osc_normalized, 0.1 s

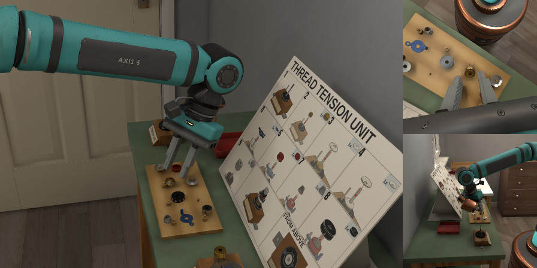R 555 294 50, -33 -22 -92, -87 45 21, 29. Camera 664 -533 616, -6 86 -50, 100 8 2

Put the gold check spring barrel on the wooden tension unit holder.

[-0.008, -0.005, -0.024, -0.007, 0.007, 0.000, 0.48]
